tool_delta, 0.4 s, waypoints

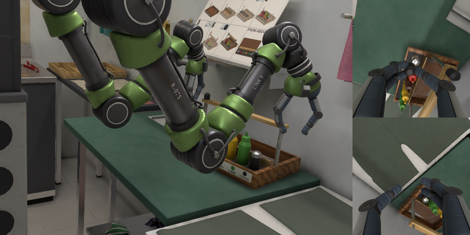R 341 286 973, 0 100 0, -99 0 10, 39, tips 0 -29 146, 12 28 147, -12 28 146. L 90 318 1335, 0 100 1, 60 -1 80, 13, tips 0 15 145, 12 -15 147, -12 -15 146. Base. Camera 532, 3 28 96, 100 -10 0

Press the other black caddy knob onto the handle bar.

R526494500500500500499t500501500i500500500m500499500 L409472480501500512487t500491497i500507497m500506498 B500500500
